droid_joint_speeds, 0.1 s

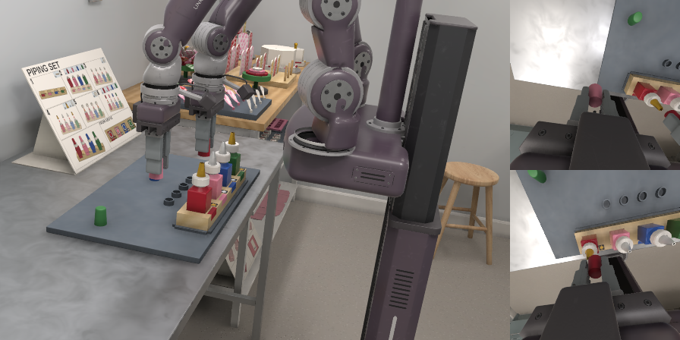R joints -50 24 20 97 0 40 50, 317 116 200, 0 -1 -100, -1 -100 1, 24. L joints 21 9 25 115 0 32 -21, 352 302 207, -1 0 -100, 0 -100 0, 23. Torso joints 750. Base. Camera -22 1276 596, 18 -92 -35, -97 -22 10

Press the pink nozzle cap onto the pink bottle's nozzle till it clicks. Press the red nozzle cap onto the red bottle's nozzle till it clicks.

[-0.01, 0.03, -0.01, -0.04, 0.00, 0.02, 0.01, 0.86, 0.00, 0.00, 0.00, 0.00, 0.00, 0.00, 0.00, 0.86, 0.000, 0.000, 0.000, 0.00]
